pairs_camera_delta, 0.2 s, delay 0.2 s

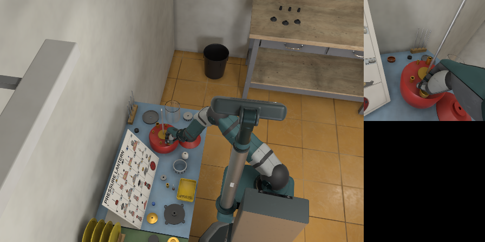R -81 116 1970, -35 64 68, -34 -77 54, 0, tips 22 47 123, 15 61 125, 6 43 75. Base. Camera 1763, 0 -58 -81

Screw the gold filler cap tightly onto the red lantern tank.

position x=+4 y=+2 z=+3 rotation rx=-2.6 ry=-1.8 rz=+11.5 thumb thumb_x=-4 thumb_y=+19 thumb_z=-11 index index_x=+5 index_y=-27 index_z=-12 middle middle_x=+0 middle_y=+0 middle_z=-5 | base forward=+0 left=+0 turn_left=+0.0
